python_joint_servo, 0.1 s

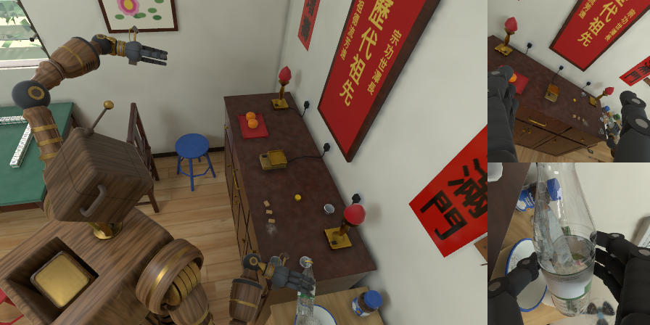R joints -21 39 125 -47 -99 94, 376 -581 67, 22 -97 -14, -13 -17 98, 56, tips 0 -39 145, 23 34 146, 0 35 146, -23 35 146. L joints -16 144 72 40 60 -141, 663 355 586, 64 -73 -24, -55 -65 52, 126, tips 0 76 145, 23 -74 147, 0 -74 147, -23 -74 147. Torso joints 793. Camera -46 -501 1191, 55 33 -77, 56 -83 5
right.servo_j([-0.373, 0.681, 2.180, -0.820, -1.729, 1.642])
right.gripper.move(0.056)
right.move_thumb(0.000, -0.039, 0.145)
right.move_index(0.023, 0.034, 0.146)
right.move_middle(0.000, 0.035, 0.146)
right.move_ring(-0.023, 0.035, 0.146)
left.servo_j([-0.283, 2.514, 1.256, 0.702, 1.051, -2.462])
left.gripper.move(0.126)
left.move_thumb(0.000, 0.076, 0.145)
left.move_index(0.023, -0.074, 0.147)
left.move_middle(0.000, -0.074, 0.147)
left.move_ring(-0.023, -0.074, 0.147)
torso.move(0.793)

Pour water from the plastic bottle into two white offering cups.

right.servo_j([-0.373, 0.681, 2.182, -0.821, -1.730, 1.639])
right.gripper.move(0.041)
right.move_thumb(0.000, -0.020, 0.140)
right.move_index(0.023, 0.023, 0.144)
right.move_middle(0.000, 0.024, 0.144)
right.move_ring(-0.023, 0.024, 0.144)
left.servo_j([-0.282, 2.513, 1.256, 0.701, 1.050, -2.462])
